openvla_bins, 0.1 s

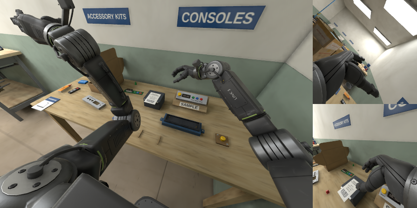R 95 -137 543, -74 42 53, 1 -78 62, 40, tips 12 13 105, 20 66 105, 5 65 105, -8 34 56, -18 33 51. L -337 -257 312, -36 -72 59, 91 -13 40, 81, tips 13 10 103, 18 -89 104, 3 -89 105, -11 -90 102, -24 -88 86. Base. Head 24 42. Camera 1313, 0 -75 -67

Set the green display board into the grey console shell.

128 128 128 128 128 128 127 128 128 128 128 128 128 128 128 128 128 128 128 128 128 128 128 128 128 128 128 128 255 128 128 128 128 128 128 128 128 128 128 128 128 128 128 128 132 145 128 128 128
